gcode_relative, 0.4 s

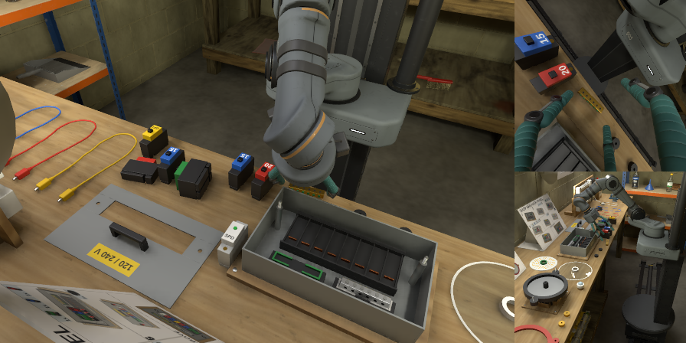R 382 58 908, -63 -9 -77, -76 -12 64, 105. Camera 933 198 1401, -68 -32 -66, -45 89 3

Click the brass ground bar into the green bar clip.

G91 G1 X-16.2 Y-2.3 Z-17.1
